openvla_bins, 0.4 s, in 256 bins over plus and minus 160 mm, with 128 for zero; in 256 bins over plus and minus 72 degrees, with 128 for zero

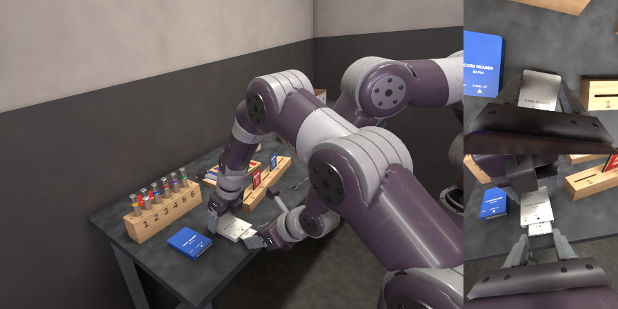R 66 219 743, -50 39 77, 67 -38 64, 49. L -29 194 822, -15 77 62, 67 -38 64, 71. Base. Camera 531, -12 -90 -41

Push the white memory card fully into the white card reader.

126 128 131 128 128 128 97 128 128 128 128 128 128 166 128 128 128
